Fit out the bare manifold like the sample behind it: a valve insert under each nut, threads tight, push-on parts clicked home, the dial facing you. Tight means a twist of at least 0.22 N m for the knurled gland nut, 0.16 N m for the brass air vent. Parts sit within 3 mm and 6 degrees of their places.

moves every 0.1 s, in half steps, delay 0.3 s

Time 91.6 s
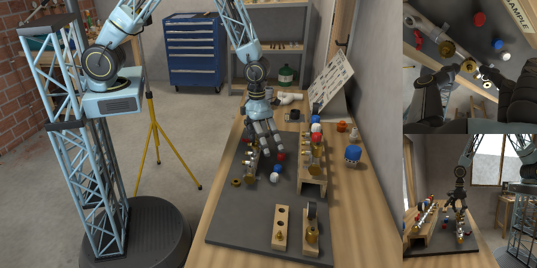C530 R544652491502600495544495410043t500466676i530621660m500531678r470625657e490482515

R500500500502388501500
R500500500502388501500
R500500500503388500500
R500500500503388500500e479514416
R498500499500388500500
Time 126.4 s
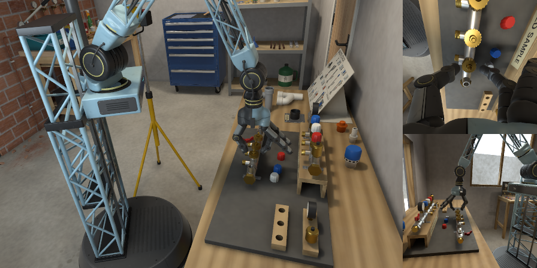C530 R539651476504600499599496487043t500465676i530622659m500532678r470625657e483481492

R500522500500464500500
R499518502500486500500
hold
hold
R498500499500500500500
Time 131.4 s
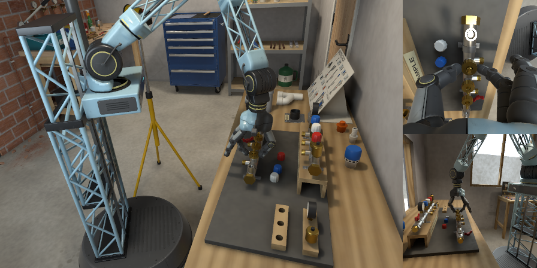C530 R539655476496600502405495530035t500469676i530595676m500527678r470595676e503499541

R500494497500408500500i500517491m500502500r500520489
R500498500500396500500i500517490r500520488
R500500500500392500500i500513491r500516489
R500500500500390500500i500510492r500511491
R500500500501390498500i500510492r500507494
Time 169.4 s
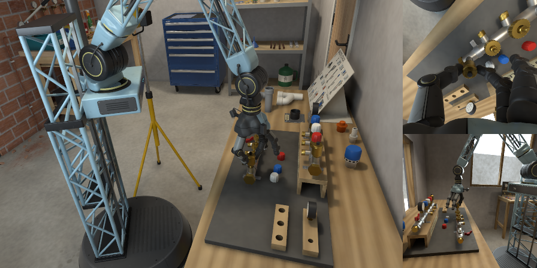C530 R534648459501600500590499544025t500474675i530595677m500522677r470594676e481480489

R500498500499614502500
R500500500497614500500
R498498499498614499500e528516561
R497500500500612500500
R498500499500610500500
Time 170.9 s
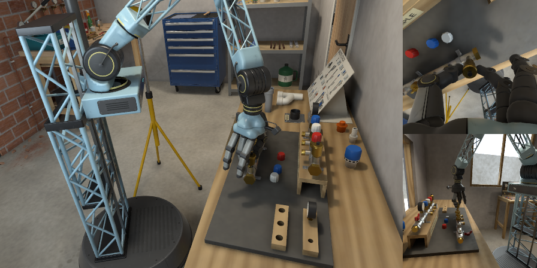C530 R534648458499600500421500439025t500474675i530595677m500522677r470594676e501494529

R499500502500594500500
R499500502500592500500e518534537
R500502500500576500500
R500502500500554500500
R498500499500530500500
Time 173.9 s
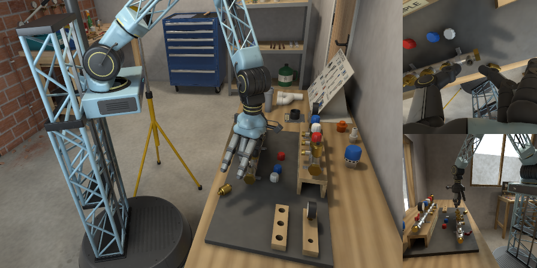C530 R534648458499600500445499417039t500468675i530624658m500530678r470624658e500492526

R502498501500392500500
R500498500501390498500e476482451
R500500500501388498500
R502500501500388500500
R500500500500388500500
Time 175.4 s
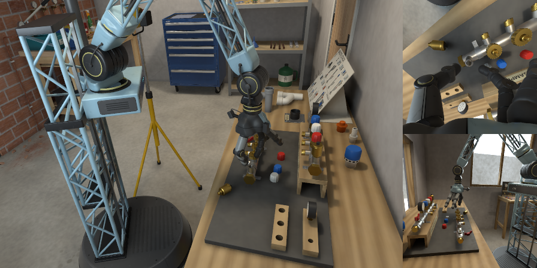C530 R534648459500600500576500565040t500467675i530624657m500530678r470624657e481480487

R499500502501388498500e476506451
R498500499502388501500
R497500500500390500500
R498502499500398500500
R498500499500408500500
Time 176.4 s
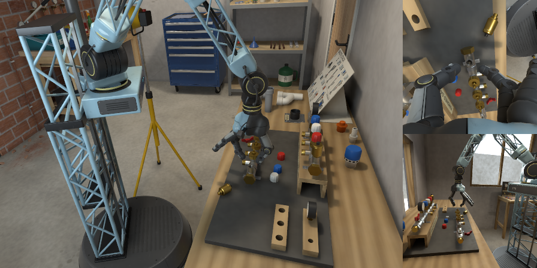C530 R534648459500600500414500551040t500467675i530624657m500530678r470624657e468484463

hold
R500500500m500499500
R500502500t500503500m500496500
Rt500504500m500495500
Rm500495500
Rt500504500m500495500
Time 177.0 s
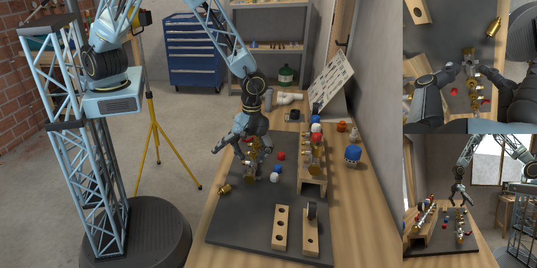C530 R534648459500600500411500545040t500467675i530624657m500530678r470624657e468484462

R500500500500502500500t500504501m500495500
R500500500500514500500m500495500
R500500500500530500500t500504500m500495500
R500498503500554500500t500505500m500495500
R500500500500576500500t500505500m500495500
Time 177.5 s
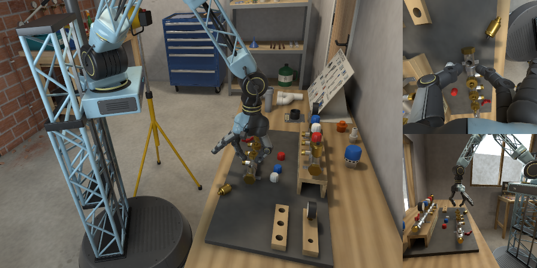C530 R534649459500600500412500547026t500473676i530624657m500522678r470624657e468484462

R502500501500596500500t500505500m500495500
R502500501500610500500t500505500m500495500
R502498501500614500500t500505500m500495500
R500500500500616500500t500505500m500495500
R500500500500616500500t500505500m500495500e530494558
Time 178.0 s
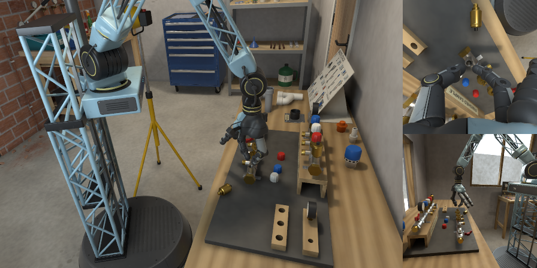C530 R534649459500600500455500590012t500479676i530624657m500515678r470624657e471483468

R502500501499616502500t500505500m500495500
R502500501499614502500t500505500m500497500
R501500498500614500500t500505500
R500500497500614500500t500501500m500497499
R500500500499616502500t500503498i500497503m500494497r500497503
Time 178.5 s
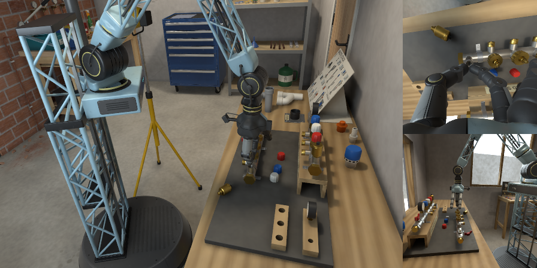C530 R534649459500600501545499589000t500485676i530624657m500508678r470624657e478481482

R500500503499616502500t500503498i500493506r500494505
R500500500500616500500i500493506r500494505
R500500497500614500500m500495498r500495504
R500500497499614502500t500503499i500495503r500495504
R500500500499614502500i500496503r500495504
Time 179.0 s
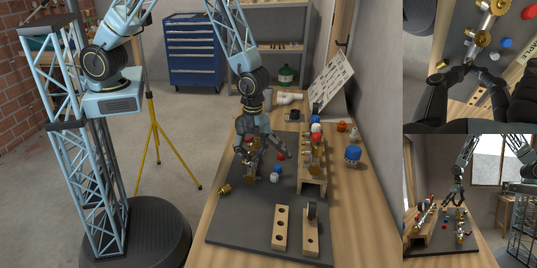C530 R534649459500600500600500497000t500488676i530620661m500507678r470620661e485481495

R499500502500616500500i500495503r500496503e528516561
R497500500498614499500i500496503m500496498
R500500500499610502500t500502499
R500500500499608502500r500499501
R498502499500606500500r500499501
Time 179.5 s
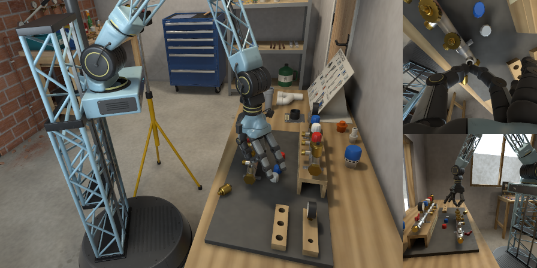C530 R534649459500600501558501418000t500488676i530614666m500507678r470614666e491484508

R499502502500604500500r500499500
R499500502500604500500r500502499
R499500502499604502500r500501499
R499500502499602502500r500498501
R499500502500600500500r500499501e523532553
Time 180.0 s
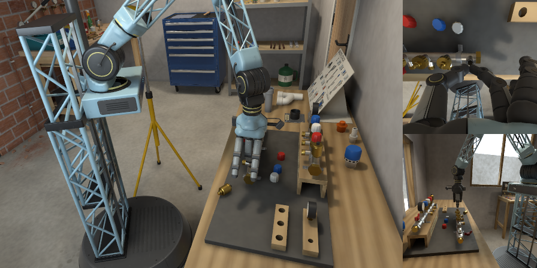C530 R534649459500600501457501409000t500487676i530611668m500507678r470612667e497489521

R500500500500598500500t500502499r500498501
R500502500499598502500
R500502500499596502500m500497499r500501499
R500500503500596500500r500499500
R499500502500594500500r500499500
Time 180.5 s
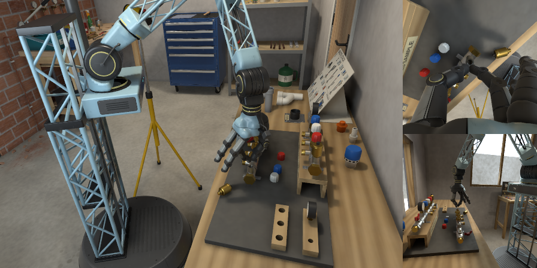C530 R534649459500600501403500477000t500487676i530611668m500507678r470611668e503497534

R499500502500592500500
R502502501500580500500e515532535
R502500501500558500500
R500500500500534500500
hold
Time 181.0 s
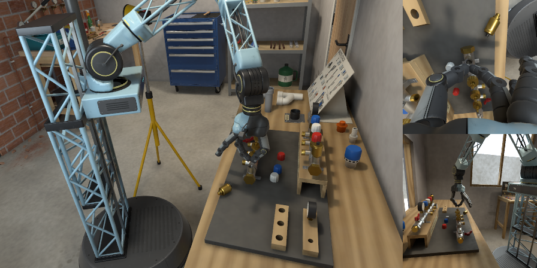C530 R534649459500600500418500557000t500487676i530611668m500507678r470610668e507505543

R498500499500504500500
hold
hold
R500486500t500501499
R500470500
R500444500
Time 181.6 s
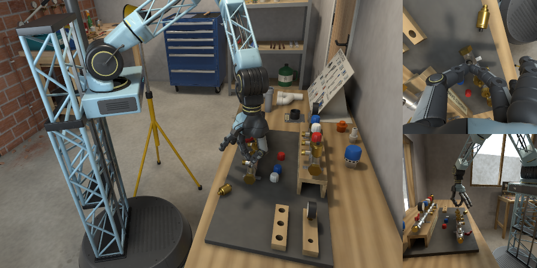C530 R534649459500600500432500574000t500487676i530611668m500507678r470610668e509508547

R500426500t500502499
R500420500
R500430500e473470518
R500450500
R500470500
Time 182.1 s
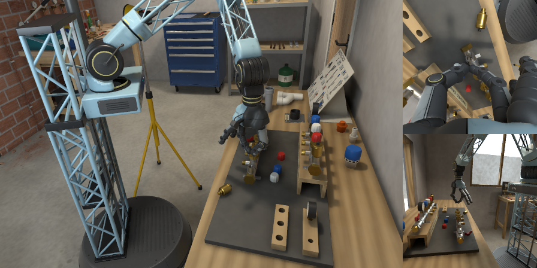C530 R534639459501600500432500573000t500487675i530611668m500507678r470610668e504502549

R500484500
R500490500
hold
hold
hold
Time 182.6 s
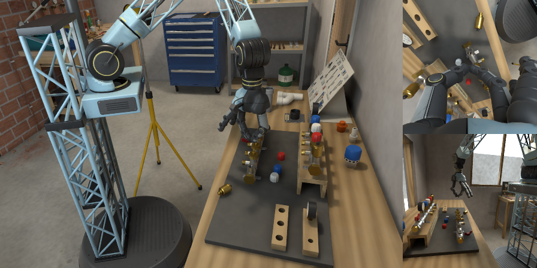C530 R534627459501600500432500573000t500487675i530611668m500507678r470610668e499497551

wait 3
R500502500
Rm500496498
hold
hold
R498500499500488500500t500500499i500501499m500500499r500502499
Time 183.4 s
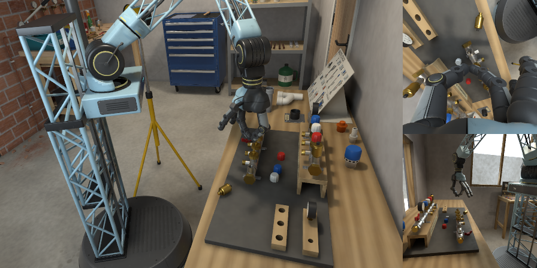C530 R534627459500600500432500573000t500487675i530611668m500507678r470610668e499496552

R498500499500472500500t500491501i500506495m500511501r500507496
R498500499500448500500t500481501i500512491m500523501r500510493
R500498500500426500500t500479501i500512491m500525501r500511491
R500498497500412500500i500508493r500508493
R500498497500406500500i500503497m500508500
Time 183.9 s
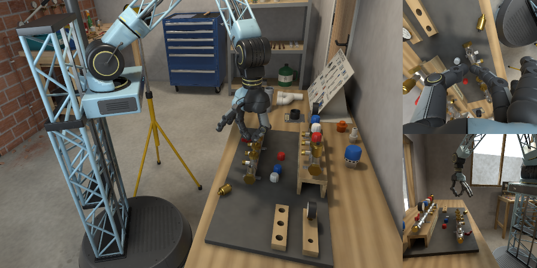C530 R533627459500600500426500567001t500485675i530612667m500509677r470613666e499495550

R498500499500404500500e478468462
R500500500500402500500
R501500498500400500500t500500499
R501500498500400500500t500501500m500499500
R500500497501400498500
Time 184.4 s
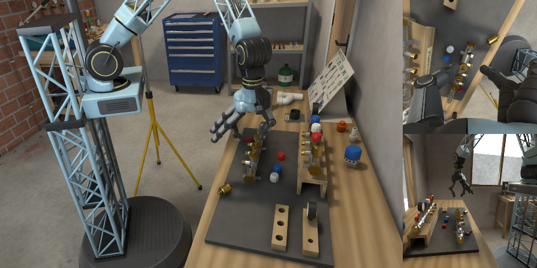C530 R533627459500600500400500498046t500465676i530624657m500533679r470624657e493487541

R500498500501398498500
R500498500500398500500
R501500498500396500500
R501500498500394500500e477480457
R501500498501392498500
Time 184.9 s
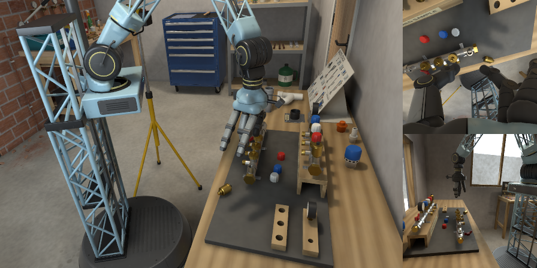C530 R534627459500600500439500421044t500465676i530624657m500533678r470624657e487479529

R500498500501394498500
R500500500500394500500
R500500500500394500500
R502500501500392500500
R500498500500392500500
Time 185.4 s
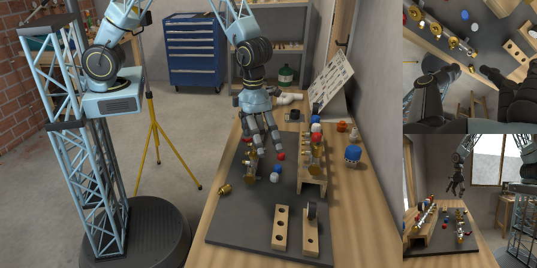C530 R534627458500600500529500404044t500465676i530624657m500533678r470624657e481474517

R500498500500394500500
R500500500502394501500
R499500502502394501500e481494462
R500500500501394498500
R499500502501394498500
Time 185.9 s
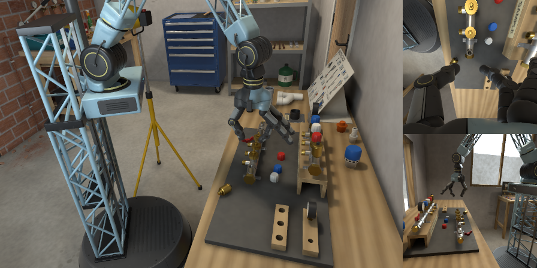C530 R534627459500600499597500477044t500465676i530624657m500533678r470624657e475470506

R498500499500392500500
R500500500500396500500
R499500502500406500500
R499500502502420501500
R498500499502442501500
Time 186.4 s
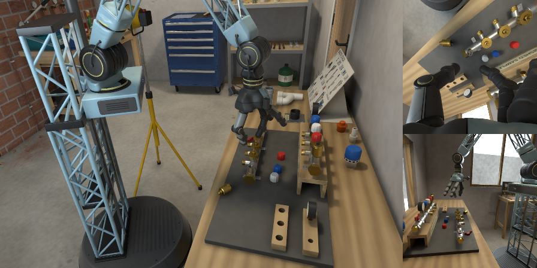C530 R534627459500600500575500566044t500465676i530624657m500532678r470624657e469469496

R500506500500466500500
R500518500500486500500
R499532502
R500542500
R498546499
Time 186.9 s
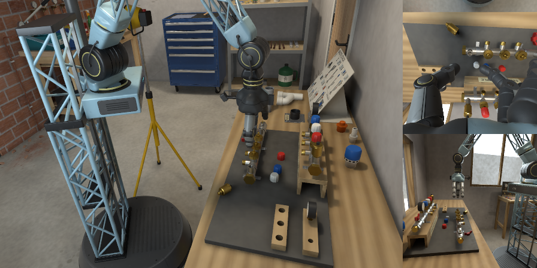C530 R534628459500600500530500595044t500465676i530624657m500532678r470624657e466469489

R500548500
R500548500e530524492
R500548500e530524492
R499546502e527524490
R500542500e523524489
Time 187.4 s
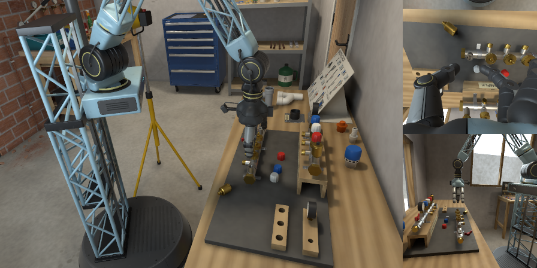C530 R534639459499600500530500596044t500465676i530624657m500532678r470624657e472474485

R500532500e517518493
R500516500e510508497
Re503500500
hold
hold
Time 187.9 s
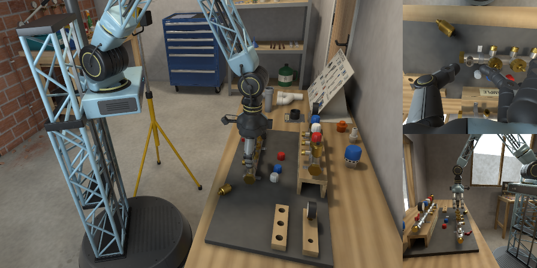C530 R534649459499600500530500595044t500465676i530624657m500532678r470624657e479481483

Rt500504500m500496500
R500502500t500506500m500494500
Rm500494500
Rt500506500m500494500
Rt500506500m500494500
Rt500506500m500494500
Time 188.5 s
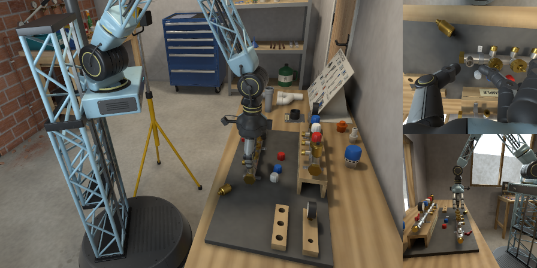C530 R534649459500600500530500596041t500467676i530624657m500531678r470624657e479481483

Rt500506500m500494500
R500500500500502500500t500506500m500494500
R500500500500512500500t500506500m500494500
R500500500500528500500t500506500m500494500
R502500501500554500500t500506500m500494500
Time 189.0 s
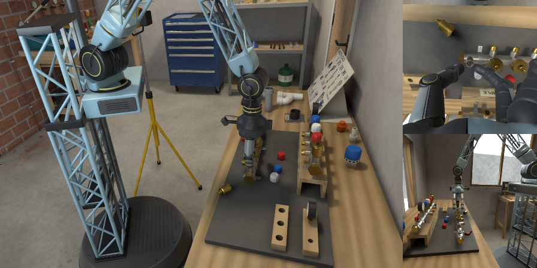C530 R534649459500600500530500596021t500476676i530624657m500521679r470624657e479481483

R502500501500576500500t500506500m500494500
R500500500500596500500t500506500m500494500
R500500500500608500500t500506500m500495500
R500500500500614500500t500502499m500497498e527504556
R501500498500614500500t500506497i500497503m500490495r500497503
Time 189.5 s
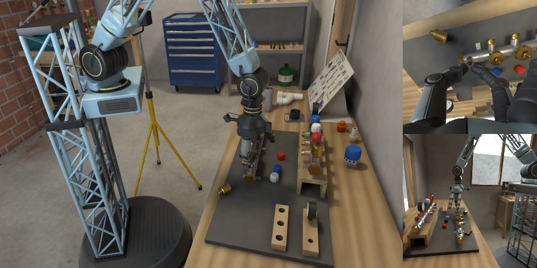C530 R534649459500600500554500584006t500484676i530624657m500513679r470624657e481481487

R501500498499614502500t500507497i500493506m500489495r500493506
R500498497499614502500t500504499i500493506m500494498r500493506
R500498500497614500500t500503499i500492506r500492506
R499500502498614499500i500492506r500492506
R500502500500612500500i500493505r500493505
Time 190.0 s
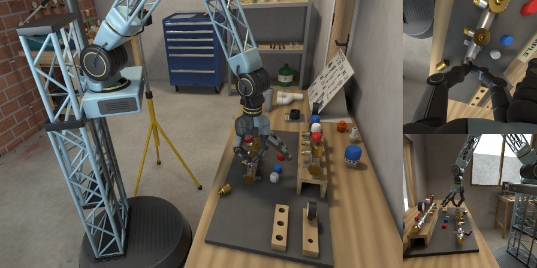C530 R534649459500600501600500503000t500489676i530623658m500508678r470623658e488483499

R498500499500610500500e528522557
R498500499500608500500t500502499m500495498
R499500502499606502500
R498500499499604502500
R500500500500604500500
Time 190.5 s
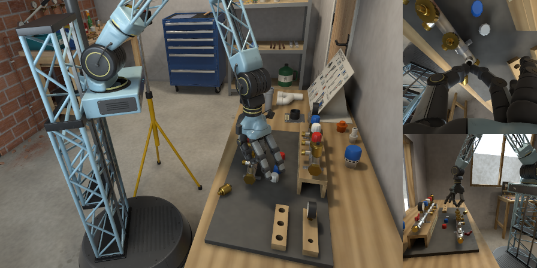C530 R534649458500600501556500417000t500489676i530612667m500508678r470611667e494486513

R499500502500604500500
R499500502500602500500
R499502502499600502500e523534551
R499502502499598502500
R499500502500596500500m500496498
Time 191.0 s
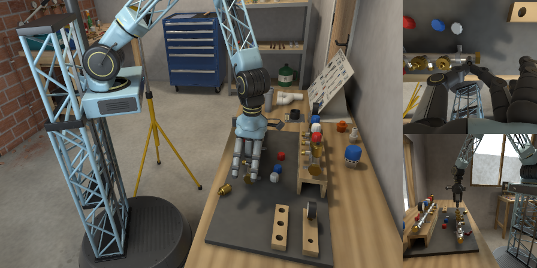C530 R534649458500600500465500406000t500488676i530611668m500508678r470610668e500492526

R500500500500592500500e519532543
R500500500500588500500
R499502502499570502500t500502498
R499500502500548500500
R498500499500524500500t500501499
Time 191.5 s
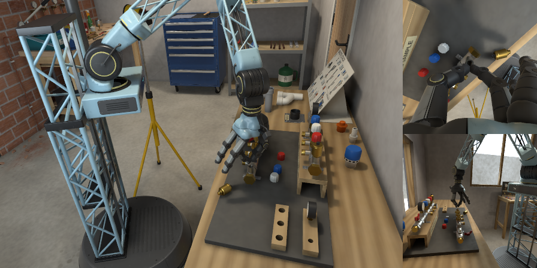C530 R533649458500600501403500474000t500488676i530611668m500508678r470610668e505500537

R500500500500508500500
hold
hold
R500486500500500500500
R500468500
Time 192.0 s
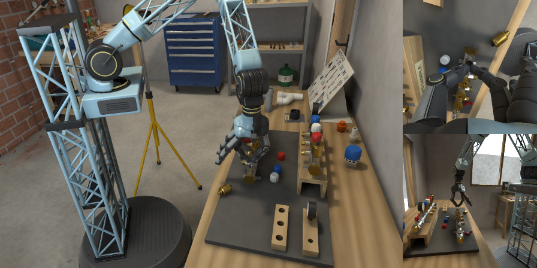C530 R533649459500600500401500512000t500488675i530611668m500508678r470610668e507504542

R500442500
R498426499e471464521
R500422500e469464522
R500432500
R501450498m500497499
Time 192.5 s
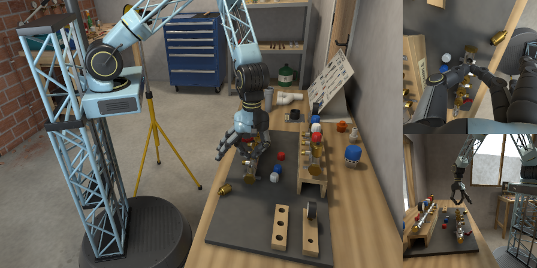C530 R533643459500600500401500513000t500488675i530611668m500508678r470610668e504500543

R501470498
R500484500
R500490500
hold
R500498500
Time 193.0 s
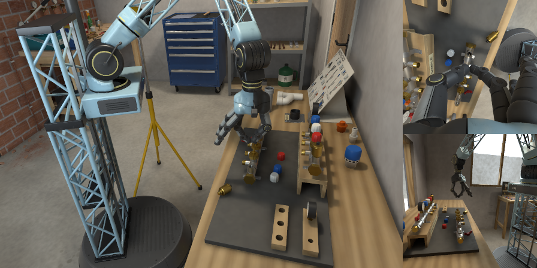C530 R533628458500600500401500512000t500488675i530611668m500508678r470610668e498493547

hold
hold
R500500500500488500500
R500500500500470500500t500495500i500503498m500504500r500504497
R498500499500446500500t500483501i500510493m500517501r500510493
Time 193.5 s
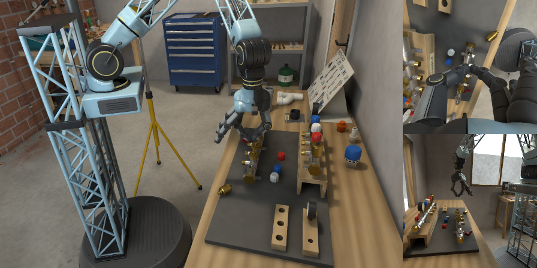C530 R533627459500600500401500512000t500488675i530611668m500508678r470610668e497492547

R498500499500426500500t500477500i500513490m500526500r500513490
R501500498500412500500t500480500i500510491m500522500r500510492e479470463
R501500498500404500500t500488500
R501500498500400500500t500495500i500505496m500504500
R501498498501398498500i500505496
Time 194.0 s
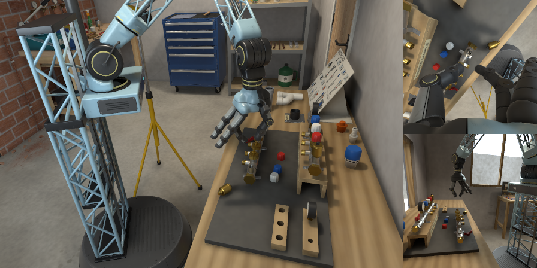C530 R533627458500600500404500471032t500472676i530621660m500526678r470621660e495488542

R500498500501398498500e475472455
R500498500500398500500i500502498
R502500501500398500500t500501500
R503500500500396500500m500499500
R500500497500396500500
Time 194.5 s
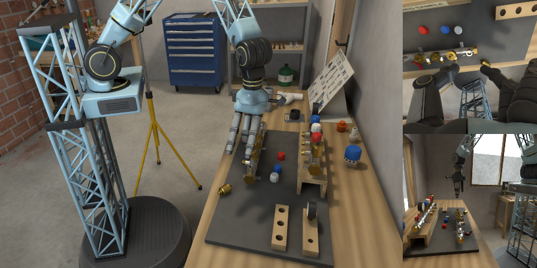C530 R534627458500600500463500407047t500464676i530624657m500534678r470624657e488480531

R500500500500394500500
R502498501501394498500
R500498500500392500500
R500498500500392500500
R500500503502392501500
